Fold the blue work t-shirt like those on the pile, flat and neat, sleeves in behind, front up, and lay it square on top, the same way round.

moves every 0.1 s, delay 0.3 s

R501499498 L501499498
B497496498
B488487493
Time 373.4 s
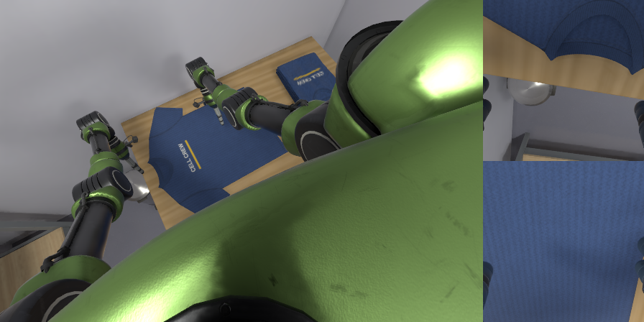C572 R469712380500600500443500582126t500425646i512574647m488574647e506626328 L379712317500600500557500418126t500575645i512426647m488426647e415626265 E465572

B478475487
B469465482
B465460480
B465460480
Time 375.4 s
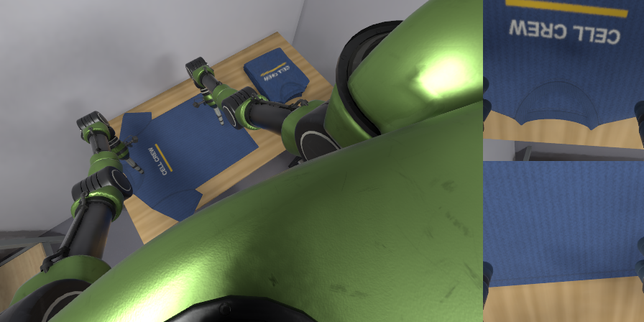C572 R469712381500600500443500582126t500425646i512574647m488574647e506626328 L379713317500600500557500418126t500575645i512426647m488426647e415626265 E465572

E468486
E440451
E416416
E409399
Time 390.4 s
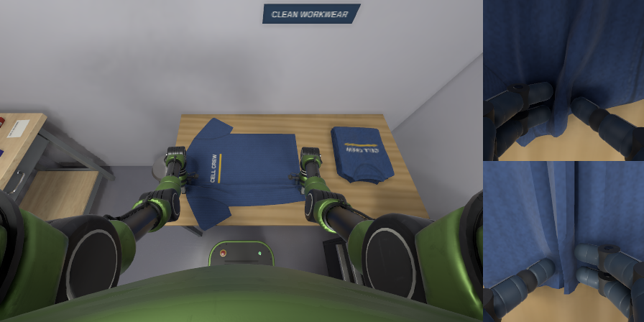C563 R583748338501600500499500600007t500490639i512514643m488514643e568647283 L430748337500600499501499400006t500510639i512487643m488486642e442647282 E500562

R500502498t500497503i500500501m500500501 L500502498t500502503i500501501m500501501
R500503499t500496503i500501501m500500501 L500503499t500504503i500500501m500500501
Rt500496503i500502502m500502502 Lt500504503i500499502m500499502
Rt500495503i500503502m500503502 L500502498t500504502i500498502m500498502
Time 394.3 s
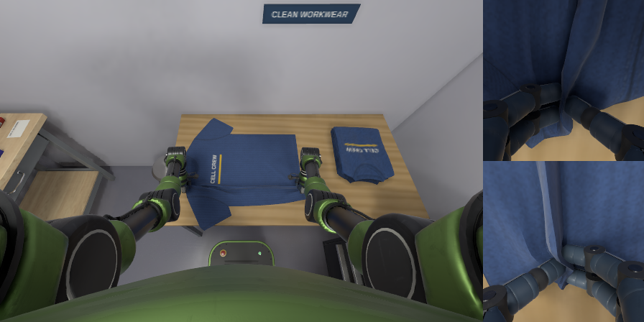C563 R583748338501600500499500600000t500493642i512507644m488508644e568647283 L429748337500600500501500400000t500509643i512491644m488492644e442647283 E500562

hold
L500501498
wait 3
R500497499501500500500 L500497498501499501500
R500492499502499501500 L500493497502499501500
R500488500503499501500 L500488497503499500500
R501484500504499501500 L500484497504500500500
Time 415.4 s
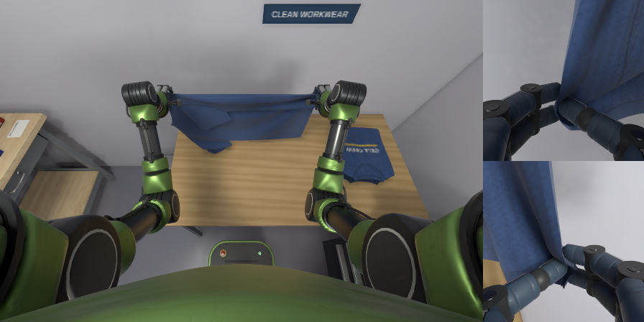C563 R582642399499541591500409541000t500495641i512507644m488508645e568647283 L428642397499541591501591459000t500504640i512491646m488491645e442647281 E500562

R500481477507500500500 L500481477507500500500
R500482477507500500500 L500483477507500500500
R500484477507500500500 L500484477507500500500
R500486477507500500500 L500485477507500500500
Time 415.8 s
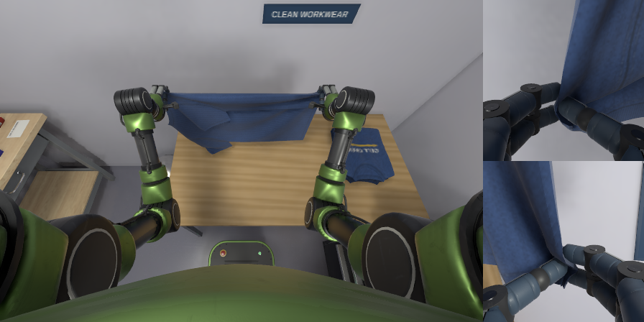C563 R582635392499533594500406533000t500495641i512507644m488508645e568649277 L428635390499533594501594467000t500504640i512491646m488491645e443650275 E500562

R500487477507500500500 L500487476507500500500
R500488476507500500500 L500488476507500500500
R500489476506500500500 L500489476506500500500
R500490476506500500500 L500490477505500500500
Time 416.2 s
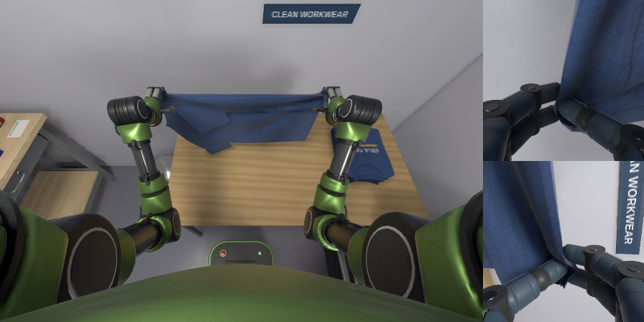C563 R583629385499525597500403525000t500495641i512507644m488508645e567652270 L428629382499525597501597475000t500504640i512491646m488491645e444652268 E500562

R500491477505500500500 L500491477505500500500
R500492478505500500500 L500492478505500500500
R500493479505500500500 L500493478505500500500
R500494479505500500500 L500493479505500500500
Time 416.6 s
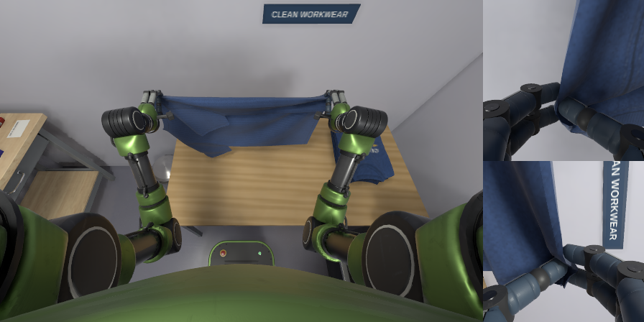C563 R583626378499519598500402519000t500495641i512507644m488508645e566654263 L428626376499520598501598480000t500504640i512491646m488491645e445654261 E500562

R501493479505500500500 L500494480505500500500
R501494480504500500500 L500495481505500500500
R500495482504500500500 L500495482504500500500
R500496484504500500500 L500496483503500500500
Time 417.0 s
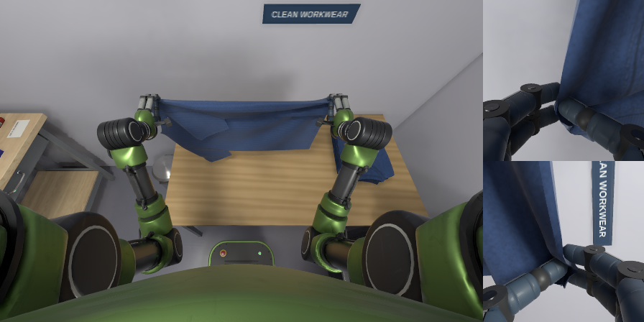C563 R583624370499513599500401513000t500495641i512507644m488508645e564655256 L429623368499513599500599487000t500504640i512491646m488491645e446655253 E500562

R500497485503500500500 L500496485503500500500
R500497489 L500498489
hold
hold
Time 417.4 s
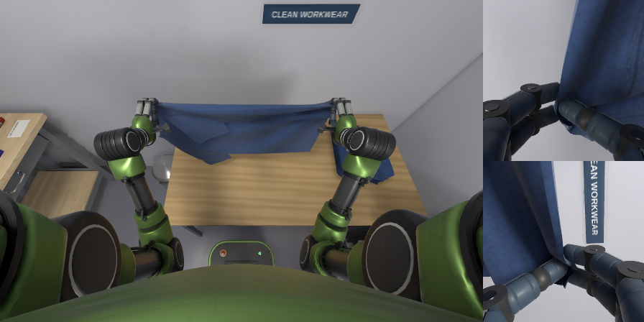C563 R583622365499508600500400508000t500495641i512507644m488508645e562656249 L429622362499509600500600491000t500504640i512491646m488491645e448656247 E500562

hold
hold
B498500500
B488500500
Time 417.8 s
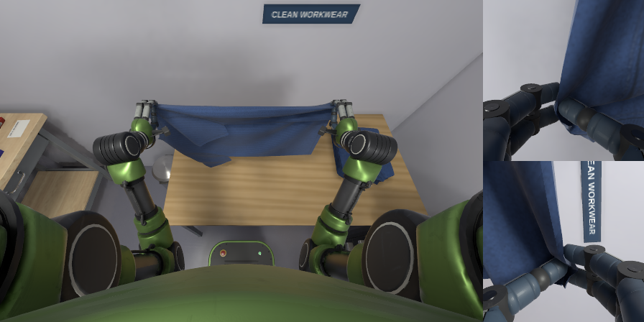C563 R583621363499507600500400507000t500495641i512507644m488508645e562656247 L429621361499508600500600492000t500504640i512491646m488491645e449656244 E500562

B472500500
B458500500
B451500500
B454500500
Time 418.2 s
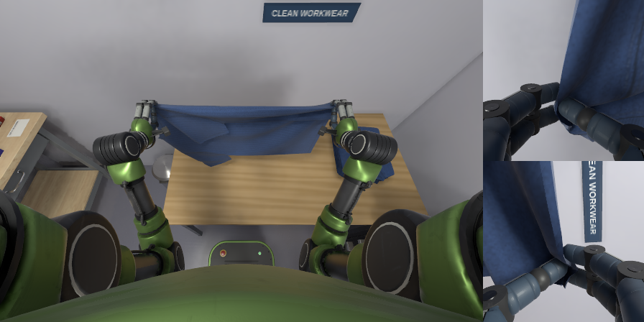C563 R583622362499508600500400508000t500495641i512507644m488508645e562656246 L429622359499508600500600492000t500504640i512491646m488491645e449656243 E500562

L499499498 B465500500
B482500500
hold
hold
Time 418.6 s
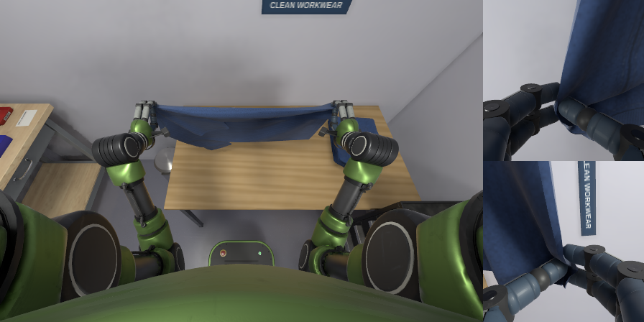C562 R583621362499507600500400507000t500495641i512507644m488508645e561656247 L429621360499507600500600493000t500504640i512491646m488491645e449656244 E500562

R500503508
hold
hold
hold
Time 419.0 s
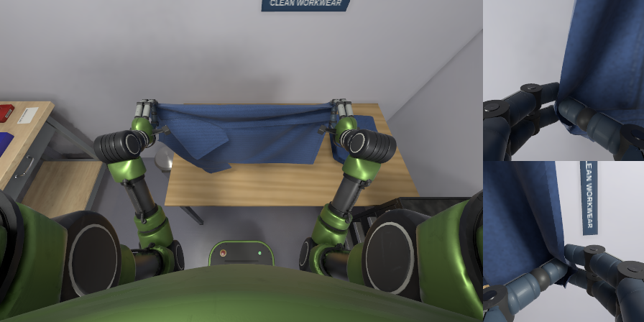C562 R583622364499508600500400508000t500495641i512507644m488508645e562656248 L429622362499508600500600492000t500504640i512491646m488491645e449656246 E500562

hold
hold
hold
hold
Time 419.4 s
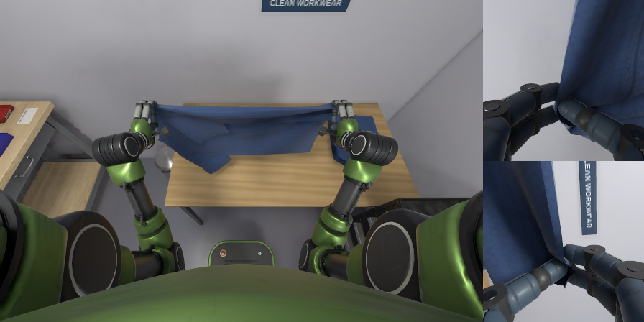C562 R583621363499507600500400507000t500495641i512507644m488508645e561656248 L429621360499507600500600493000t500504640i512491646m488491645e449656245 E500562

hold
hold
hold
hold
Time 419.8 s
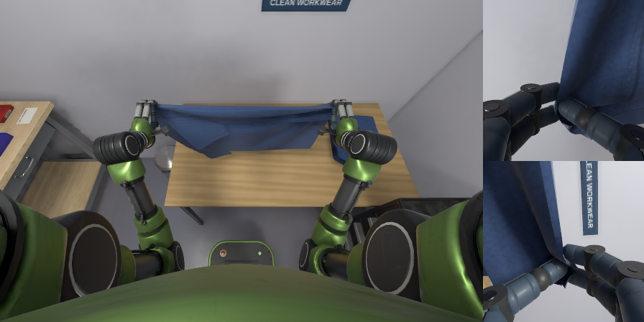C563 R583622363499508600500400508000t500495641i512507644m488508645e562656246 L429622361499508600500600492000t500504640i512491646m488491645e449656243 E500562

hold
hold
hold
hold
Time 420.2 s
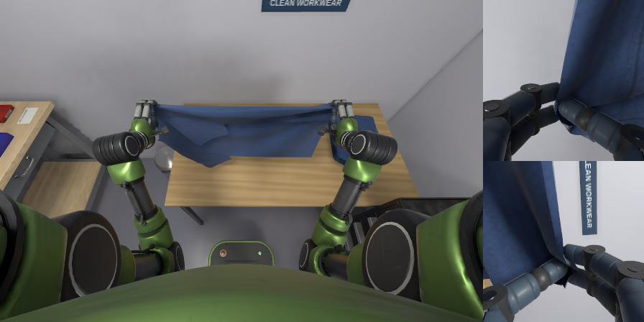C562 R583621363499507600500400507000t500495641i512507644m488508645e561656247 L429621361499508600500600493000t500504640i512491646m488491645e449656244 E500562

hold
hold
hold
hold
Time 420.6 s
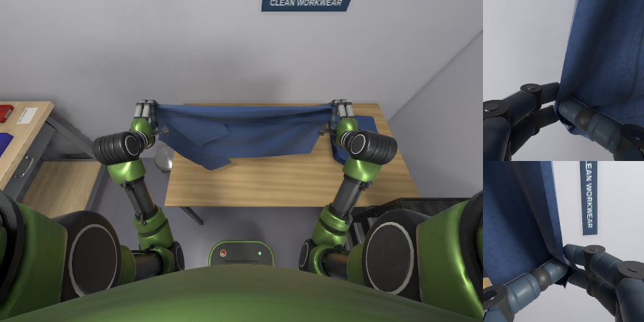C563 R583622363499508600500400508000t500495641i512507644m488508645e562656247 L429622361499508600500600492000t500504640i512491646m488491645e449656244 E500562

hold
hold
hold
hold
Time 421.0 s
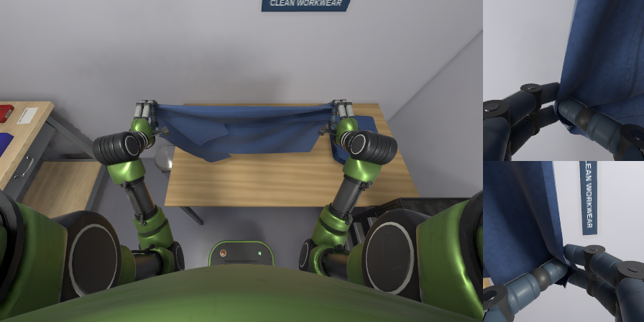C563 R583622363499507600500400507000t500495641i512507644m488508645e562656247 L429621361499508600500600492000t500504640i512491646m488491645e449656244 E500562

hold
hold
hold
hold
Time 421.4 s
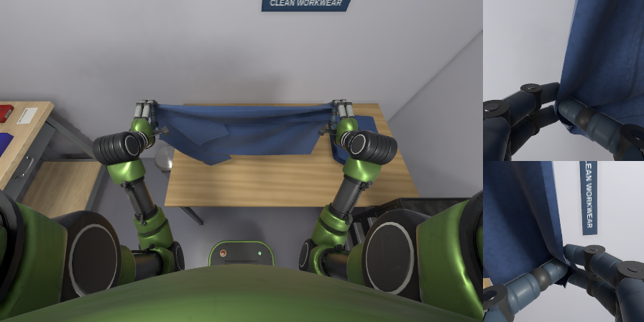C563 R583622363499507600500400507000t500495641i512507644m488508645e562656247 L429621361499508600500600492000t500504640i512491646m488491645e449656244 E500562

hold
hold
hold
hold
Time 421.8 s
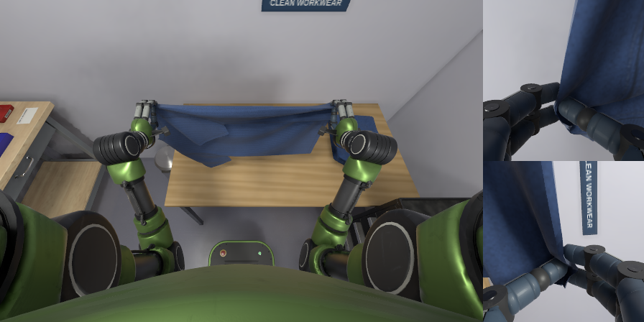C563 R583622363499507600500400507000t500495641i512507644m488508645e562656247 L429622361499508600500600492000t500504640i512491646m488491645e449656244 E500562

hold
hold
hold
hold
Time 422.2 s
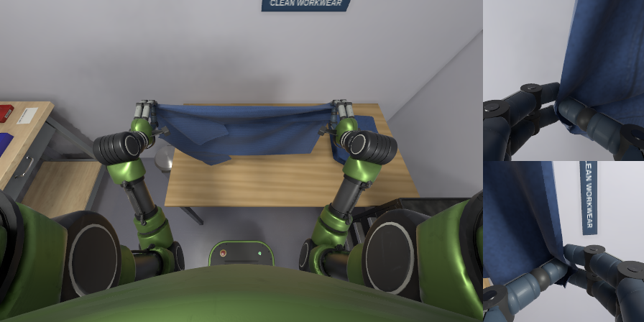C563 R583622363499507600500400507000t500495641i512507644m488508645e562656247 L429621361499508600500600492000t500504640i512491646m488491645e449656244 E500562

hold
hold
hold
hold
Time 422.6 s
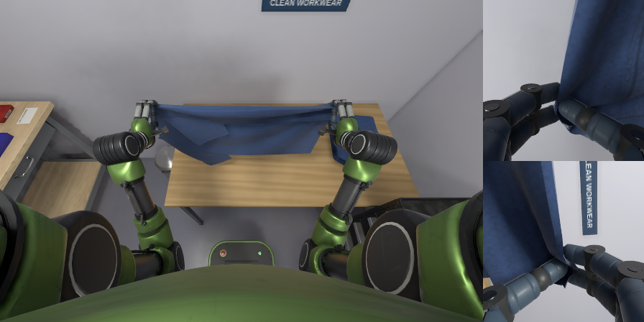C563 R583622363499507600500400507000t500495641i512507644m488508645e562656247 L429622361499508600500600492000t500505640i512491646m488491645e449656244 E500562

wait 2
R500503500 L500503500
R500506501499499500500 L500506501499500500500
R500509502 L500509502
R501509503498500500500 L500509502498500500500
R501509504498500500500 L500508503498500500500
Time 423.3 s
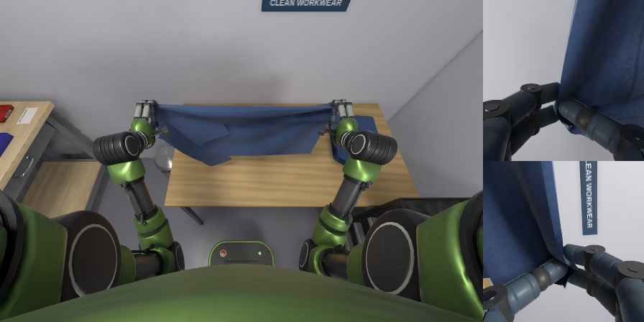C563 R583622363499507600500400507000t500495641i512507644m488508645e561656247 L429622361499508600500600492000t500505640i512491646m488491645e449656244 E500562

R500508505498500500500 L500508505498500500500
R500507506498500500500 L500507507498500500500
R500506508498500500500 L500507508498500500500
R500506510498500500500 L500506510498500500500
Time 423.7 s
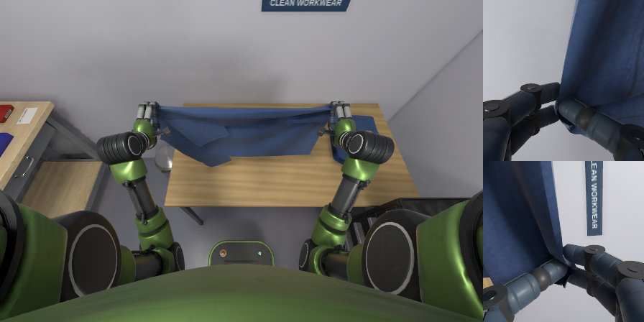C563 R583625364498509600500400509000t500495641i512507644m488508645e561656247 L429625362499510600500600490000t500505640i512491646m488491645e449656244 E500562

R500506512497500500500 L499506512498500500500
R500506513 L499506514497500500500
R500505515497500500500 L499506515
R500507515 L500506515497500500500
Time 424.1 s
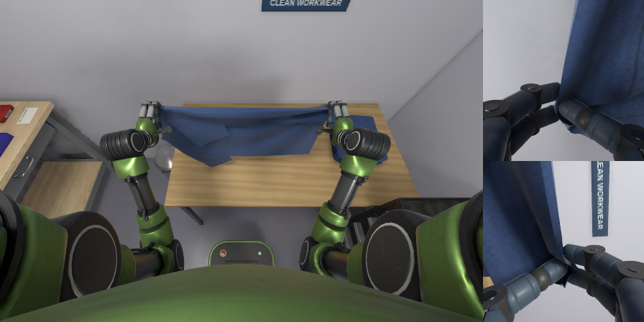C563 R583628367498512599500401512000t500495641i512507644m488508645e562656249 L429628365499512599500599488000t500505640i512491646m488491645e448656246 E500562

R500507515497500500500 L500507515
R500508515 L500507515497500500500
R500508515497500500500 L500508515497500500500
R500509515497500500500 L500509515497500500500
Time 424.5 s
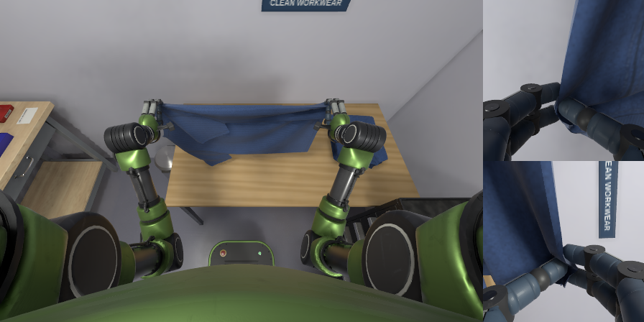C563 R583630373498515599500401515000t500495641i512507644m488508645e563656254 L428630370499515599501599485000t500505640i512491646m488491645e447656251 E500562

R500510515497500500500 L500510515497500500500
R500511515497500500500 L499511515
R500511515497500500500 L499511515497500500500
R500512515497500500500 L500512515497500500500
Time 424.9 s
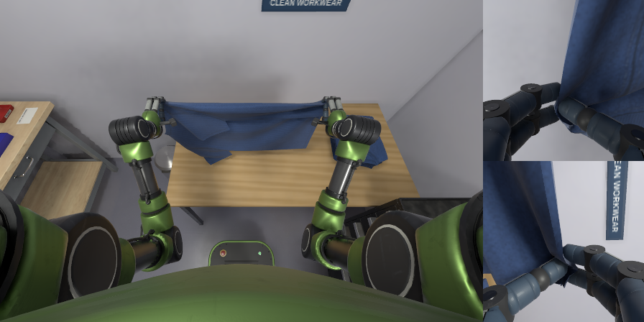C563 R583633378498518598500402518000t500495641i512507644m488508645e564655258 L428633376499519598501598481000t500504640i512491646m488491645e446655256 E500562

R500512516497500500500 L500512516497500500500
R500512516497500500500 L500513516497500500500
R500513516497500500500 L499513516497500500500
R500513516497500500500 L500513516497500500500
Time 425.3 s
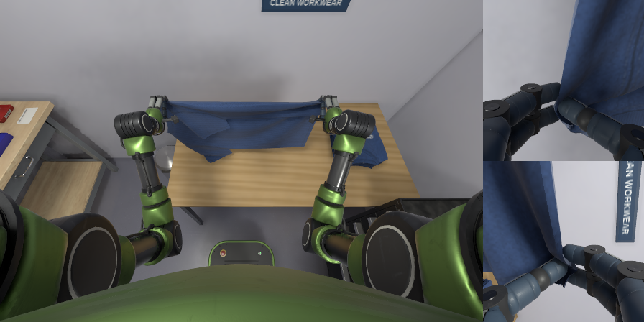C563 R582638384498522598500402522000t500495641i512507644m488508645e565654262 L428637382499522598501598478000t500504640i512491646m488491645e445654260 E500562

R500514516497500500500 L500514516497500500500
R500514516497500500500 L500514516497499500500
R500514517497501500500 L500514516497499500500
R500514517497501500500 L500514517497500501500
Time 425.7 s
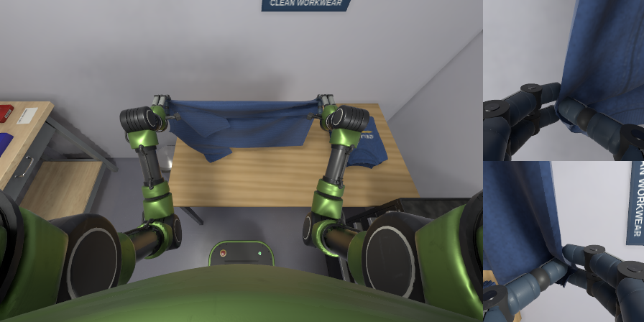C563 R582643390498526597500403526000t500495641i512507644m488508645e566653267 L428643388499525597501597475000t500504640i512491646m488491645e445653264 E500562

R500514517497500500500 L500514517497500501500
R500515517 L499515517497500500500
R500515517498500500500 L499515517497500500500
R500514517498500500500 L499515517497500500500
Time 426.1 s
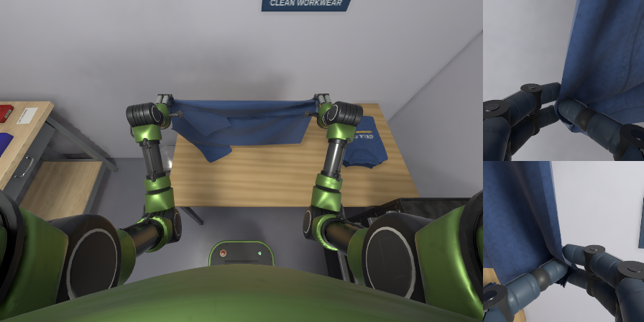C563 R582648396499529596500404529000t500495641i512507644m488508645e566652271 L428648394498529596501596471000t500504640i512491646m488491645e444652269 E500562

R500514516497500500500 L500514517497500500500
R500514517497500500500 L500514516
R500514516497500500500 L500514517498500500500
R500514517 L500514516498500500500
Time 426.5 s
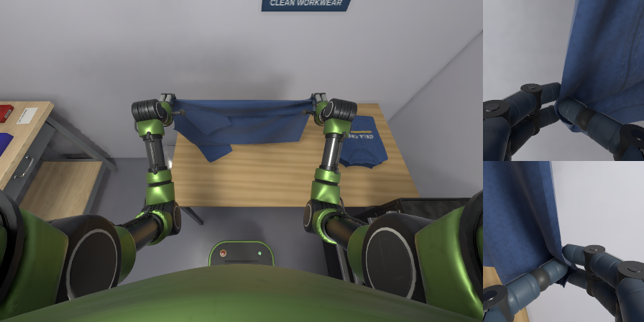C563 R582653402498532595500405532000t500495641i512507644m488508645e567650276 L428653400498532595500595468000t500504640i512491646m488491645e444650274 E500562

R500514516498500500500 L500514517497500500500
R500514516498500500500 L500514516
R500514516497500500500 L500514516498500500500
R500513516 L499514516498500500500
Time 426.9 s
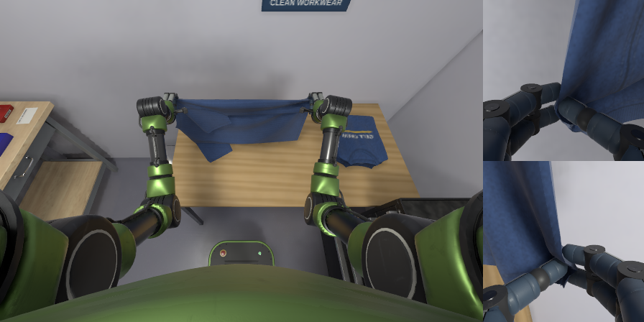C563 R582659408498535594500406535000t500495641i512507644m488508645e567648281 L428659406498535594501594465000t500504640i512491646m488491645e443648278 E500562

R500513516498500500500 L499513516498500500500
R500513515498500500500 L499513515498500500500
R500513515 L500513514498500500500
R500512514498500500500 L500513514498500500500
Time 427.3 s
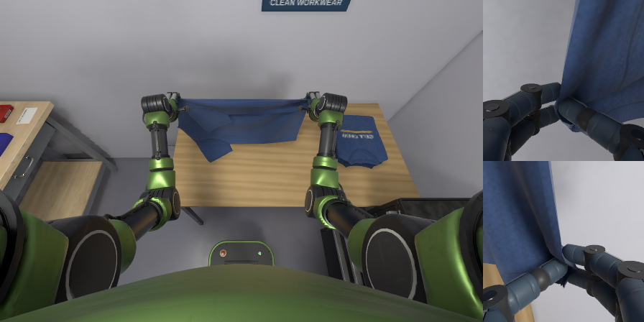C563 R582663414498537593500407537000t500495641i512507644m488508645e568645286 L428663412498537593501593463000t500504640i512491646m488491645e442646284 E500562

R500512514 L500512514498500500500
R500512514498500499500 L500511514498500500500
R500512513 L500511513498500500500
R500511513498500500500 L500511513
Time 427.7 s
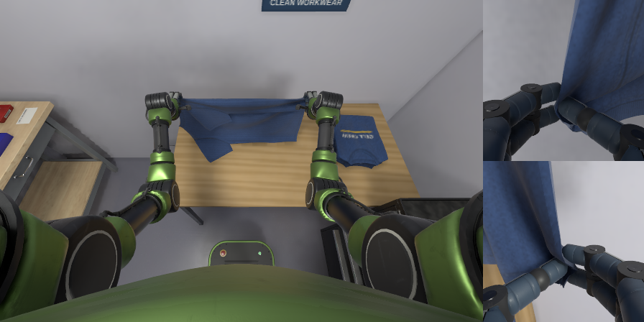C563 R582669420498540592500408540000t500495641i512507644m488508645e568642291 L428669418498540592501592460000t500504640i512491646m488491645e442643289 E500562

R500511512 L499511512499500500500
R500510512 L499511512499500500500
R500510511499500500500 L500510511498500500500
R500509511498500500500 L500509511
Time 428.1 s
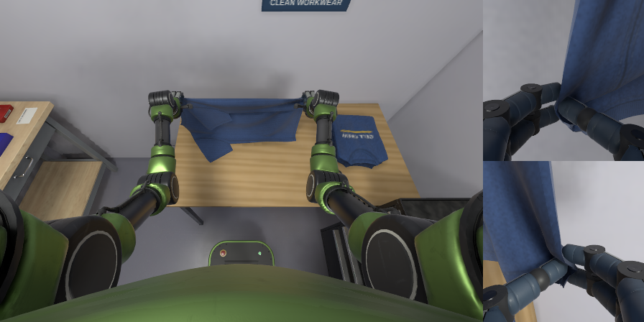C563 R582674425498541591499409541000t500495641i512507644m488508645e569639296 L428673423498542591501591458000t500504640i512491646m488491645e441639294 E500562

R500509510 L500509510
R500508510 L500509509499500500500
R500509508 L500508509
R500507508499500500500 L500507508499500500500
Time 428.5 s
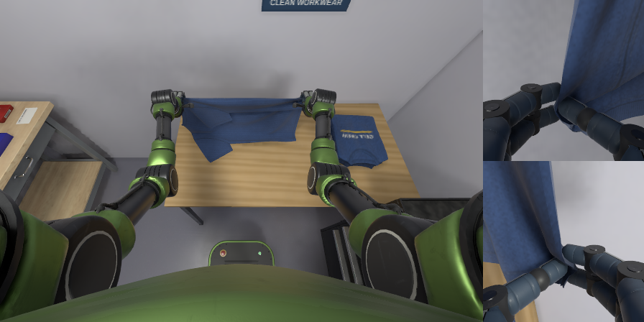C563 R582678430498543590499410543000t500495641i512507644m488508645e569635301 L428677428498543590501590457000t500504640i512491646m488491645e441636299 E500562

R500507507 L500507508499500500500
R500506507 L500507507
R500506506 L500506506499500500500
R500503504 L500503503
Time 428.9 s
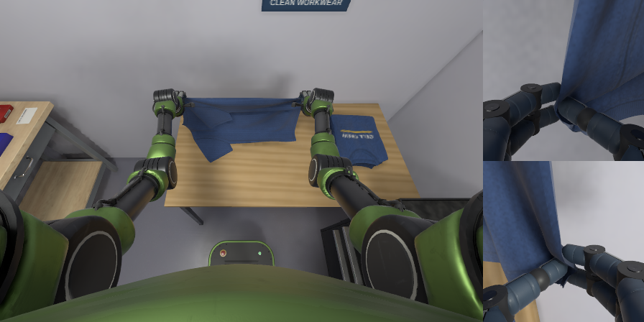C563 R582681433498544590499410544000t500495641i512507644m488508645e570631305 L427681431498544590501590456000t500504640i512491646m488491645e441632303 E500562

hold
hold
hold
hold
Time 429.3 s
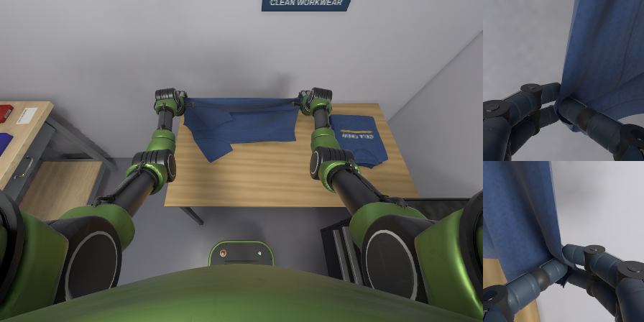C563 R582684436498545589499411545000t500495641i512507644m488508645e570627309 L427683434498545589501589455000t500504640i512491646m488491645e440628307 E500562

hold
R500499498
R500498497
hold
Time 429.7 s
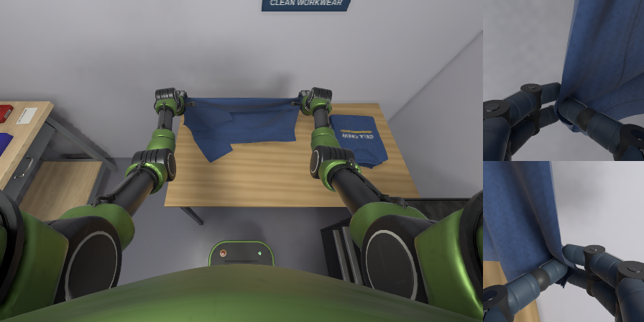C563 R582683437498545589499410545000t500495641i512507644m488508645e570626310 L427683434498545589501589455000t500504640i512491646m488491645e440628307 E500562

hold
R500498498
hold
hold
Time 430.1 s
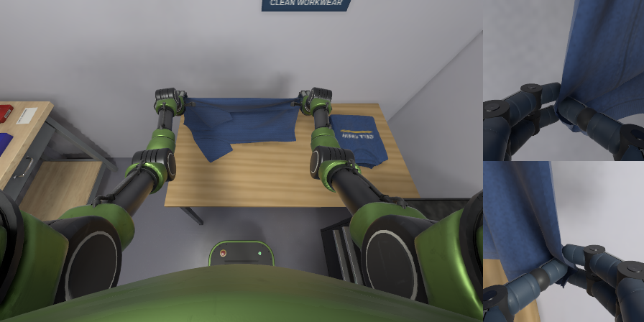C563 R582684436498545589499411545000t500495641i512507644m488508645e570627309 L427684434498545589501589455000t500504640i512491646m488491645e440628307 E500562

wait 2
R500502498499501499500 L500502498
R500505498 L500505497
R500507498 L500508497
R500508498 L499509497
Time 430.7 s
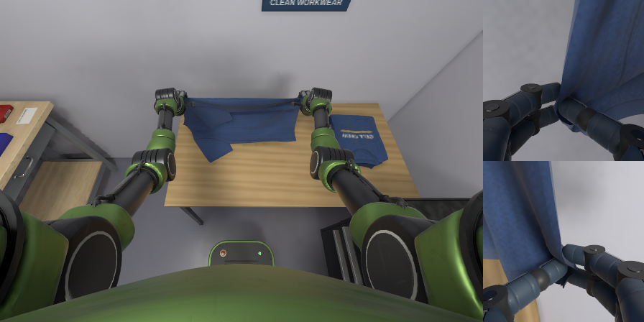C563 R582684436498545589499411545000t500495641i512507644m488508645e570627309 L427684434498545589501589455000t500504640i512491646m488491645e440628307 E500562

R500508498 L500509496
R500508498 L500508496
R500507496499500500500 L500507494
R500507495 L500506493499501500500
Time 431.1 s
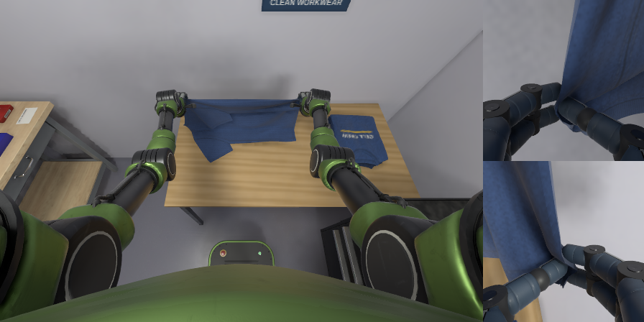C563 R582686436499546589499411545000t500495641i512507644m488508645e570626310 L427686434498545589501589455000t500504640i512491646m488491645e440628307 E500562

R500506492499500500500 L500506490
R500505490499500500500 L500505489
R500505487498500500500 L500505487499500500500
R500505486 L500504486498500500500
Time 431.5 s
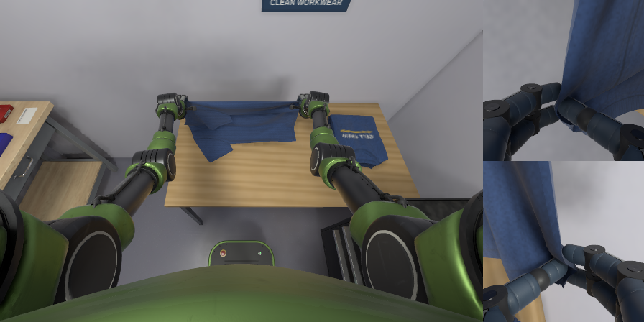C563 R582689436499546589499411546000t500495641i512507644m488508645e570625311 L427689433499545589501589455000t500504640i512491646m488491645e440628307 E500562

R500506485498500500500 L500506486
R500506486 L500506487498500500500
R500507486498500500500 L500508487498500500500
R500508487 L499508487
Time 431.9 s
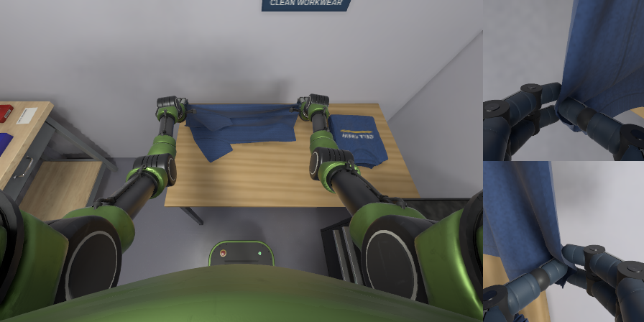C563 R582692433499548588499412548000t500495641i512507644m488508645e570628308 L428692429499547588501588453000t500504640i512491646m488491645e440631304 E500562

R500509487498500500500 L499508487498500500500
R500509488498500500500 L500509487
R500509487 L500509487498500500500
R500509487498500500500 L500510487
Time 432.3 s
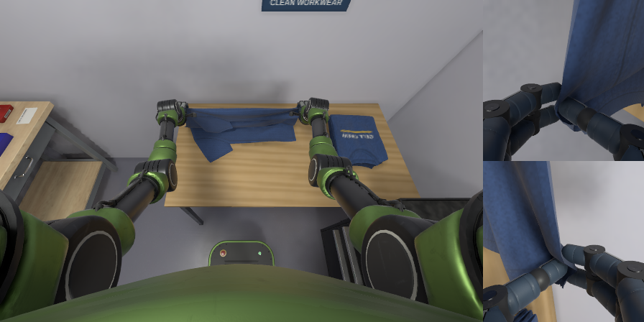C563 R582694429499549587499413549000t500495641i512507644m488508645e570631305 L428694426499549587501587451000t500504640i512491646m488491645e441634301 E500562

R500510486498500500500 L500510487498500500500
R500510487498500500500 L500510487498500500500
R500511486498500500500 L500510487498500500500
R500511487498500500500 L500512486498500500500
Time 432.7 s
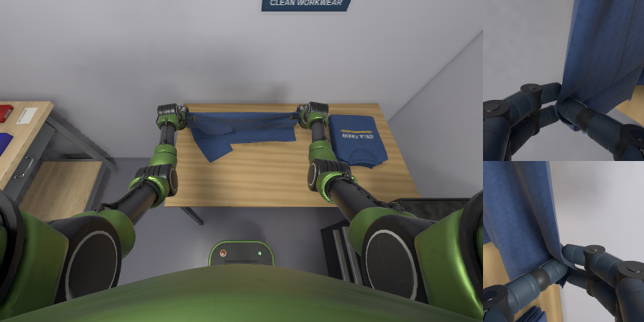C563 R582698425499552586499414552000t500495641i512507644m488508645e569634302 L428698421499551586501586449000t500504640i512491646m488491645e441636298 E500562

R500511487498500500500 L500512486498500500500
R500512487498500500500 L499512486498500500500
R500512486498500500500 L499512487498500500500
R501512486498500500500 L500513486498500500500
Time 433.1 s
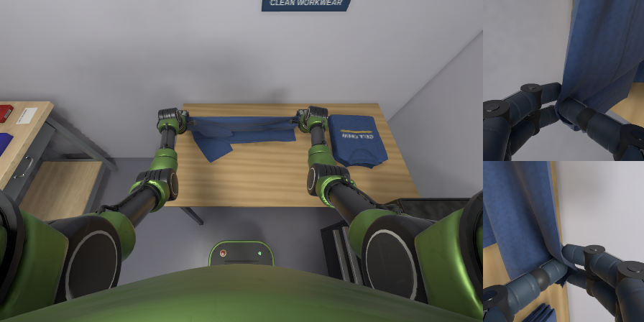C563 R582702421499553585499415553000t500495641i512507644m488508645e569636299 L428702418499553585501585447000t500504640i512491646m488491645e441639295 E500562

R501512486498500500500 L500513486498500500500
R501513486498500500500 L500513486498500500500
R500513486498500500500 L500513486498500500500
R500513487498500500500 L500513486498500500500
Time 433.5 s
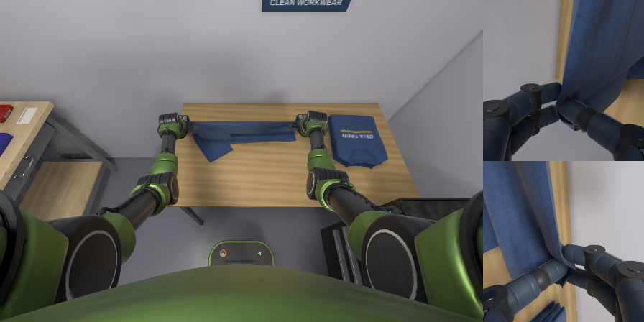C563 R582707416499556583499417556000t500495641i512507644m488508645e569638297 L428707413499555583501583445000t500504640i512491646m488491645e441640293 E500562

R500513486498500500500 L500513486498500500500
R500513486498500500500 L500512487498500500500
R500513486498500500500 L500513486497500500500
R500512486498500500500 L500513486
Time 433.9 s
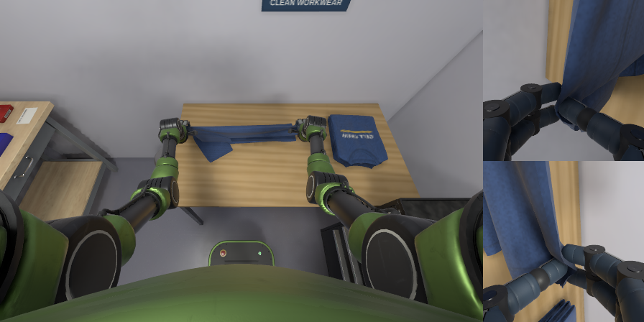C563 R582712412499558582499418558000t500495641i512507644m488508645e569640295 L428712408499557582501582443000t500504640i512491646m488491645e442642290 E500562

R500512486498501500500 L500513486497500500500
R500512486497501500500 L500513486
R500512486 L500512486498500500500
R500512486498500500500 L500512485498500500500
